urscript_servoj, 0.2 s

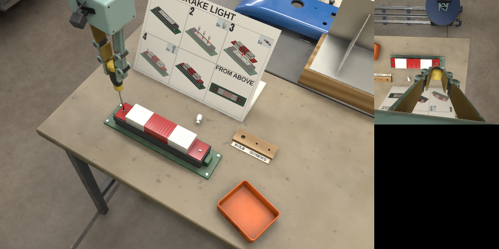R joints 5 29 110 -1 41 2, 721 -63 237, -1 -1 -100, 11 99 -1, 30. Torso joints 148. Camera 286 -509 890, 49 26 -83, 51 -86 3
servoj([0.0880, 0.5078, 1.9207, -0.0109, 0.7219, 0.0313])
rq_move(211)
set_torso([0.148])

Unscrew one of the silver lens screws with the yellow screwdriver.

servoj([0.0916, 0.5072, 1.9288, -0.0010, 0.7064, -0.3460])
rq_move(224)
